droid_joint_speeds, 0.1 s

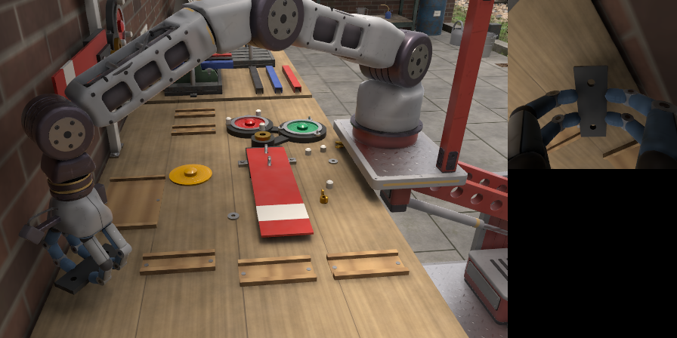R joints -34 66 46 0 68 67, 918 429 43, -1 0 -100, 84 -54 0, 34, tips 18 -25 130, 18 25 129, -18 25 129, -18 -25 130. Torso joints 404. Base. Camera 704 1013 522, -8 -88 -47, -100 9 -1

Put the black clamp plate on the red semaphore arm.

[-0.09, -0.46, 0.61, 0.00, -0.15, 0.09, 0.85, 0.000, 0.000, 0.000, 0.000, 0.000, 0.000, 0.000, 0.000, 0.000, 0.000, 0.000, 0.000, 0.000, 0.000, 0.000, 0.00]
